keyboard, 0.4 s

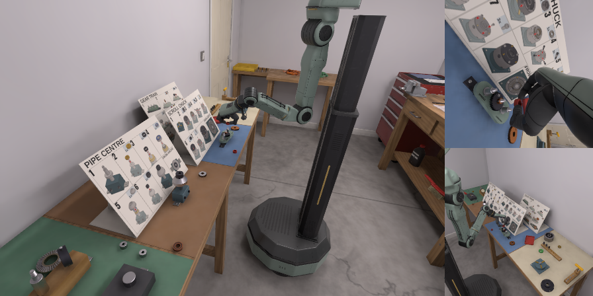R 48 545 1263, 9 87 48, -96 -4 26, 9, tips 22 36 129, 24 73 131, 8 54 76, -13 51 68. Base. Camera 654, 2 49 87, 100 -3 0

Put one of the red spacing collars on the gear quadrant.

> d4 f27 w31 e2 x9 ring 0 1 -1
